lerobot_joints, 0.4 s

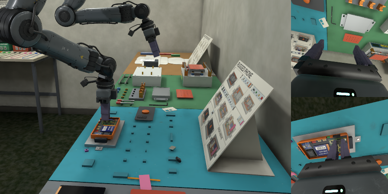R joints -24 27 -57 105 17 -70 45, 86 -98 50, -2 0 -100, 1 100 -1, 13. L joints -41 -3 3 139 -8 -79 3, 276 248 256, 34 0 -94, 0 100 0, 94. Torso joints 743. Base. Camera 313 -1079 458, -6 95 -31, 100 7 1
{"right_j1.pos": -24.3, "right_j2.pos": 27.2, "right_j3.pos": -56.6, "right_j4.pos": 105.2, "right_j5.pos": 16.7, "right_j6.pos": -69.9, "right_j7.pos": 45.3, "right_grip.pos": 14, "left_j1.pos": -40.5, "left_j2.pos": -3.0, "left_j3.pos": 3.4, "left_j4.pos": 139.5, "left_j5.pos": -7.7, "left_j6.pos": -78.7, "left_j7.pos": 3.2, "left_grip.pos": 100, "t1.pos": 742.8, "forward.pos": 0.0, "left.pos": 0.0, "turn_left.pos": 0.0}

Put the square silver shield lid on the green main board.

{"right_j1.pos": -24.6, "right_j2.pos": 26.5, "right_j3.pos": -55.8, "right_j4.pos": 104.0, "right_j5.pos": 15.8, "right_j6.pos": -69.2, "right_j7.pos": 45.3, "right_grip.pos": 10, "left_j1.pos": -40.5, "left_j2.pos": -3.3, "left_j3.pos": 3.5, "left_j4.pos": 139.5, "left_j5.pos": -7.8, "left_j6.pos": -78.7, "left_j7.pos": 2.9, "left_grip.pos": 100, "t1.pos": 742.8, "forward.pos": 0.0, "left.pos": 0.0, "turn_left.pos": 0.0}
